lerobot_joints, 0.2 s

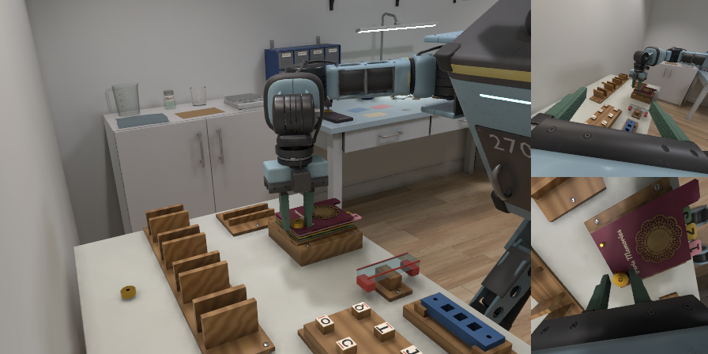R joints 120 35 -89 97 -92 90 164, 535 -164 74, 0 0 -100, -98 21 0, 33. L joints 8 72 39 127 -41 45 -60, 432 292 286, 47 -87 -13, -88 -45 -17, 110. Torso joints 343. Base. Camera 890 516 451, -37 -86 -35, -91 42 -6
{"right_j1.pos": 119.5, "right_j2.pos": 35.3, "right_j3.pos": -89.5, "right_j4.pos": 97.2, "right_j5.pos": -91.7, "right_j6.pos": 89.7, "right_j7.pos": 163.8, "right_grip.pos": 30, "left_j1.pos": 7.6, "left_j2.pos": 72.1, "left_j3.pos": 38.7, "left_j4.pos": 126.7, "left_j5.pos": -41.0, "left_j6.pos": 44.6, "left_j7.pos": -60.0, "left_grip.pos": 100, "t1.pos": 343.3, "forward.pos": 0.0, "left.pos": 0.0, "turn_left.pos": 0.0}

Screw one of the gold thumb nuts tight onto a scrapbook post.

{"right_j1.pos": 119.4, "right_j2.pos": 35.3, "right_j3.pos": -89.5, "right_j4.pos": 97.4, "right_j5.pos": -91.7, "right_j6.pos": 89.4, "right_j7.pos": 164.7, "right_grip.pos": 40, "left_j1.pos": 7.6, "left_j2.pos": 72.1, "left_j3.pos": 38.8, "left_j4.pos": 126.7, "left_j5.pos": -41.1, "left_j6.pos": 44.7, "left_j7.pos": -60.0, "left_grip.pos": 100, "t1.pos": 343.2, "forward.pos": 0.1, "left.pos": 0.0, "turn_left.pos": 0.0}
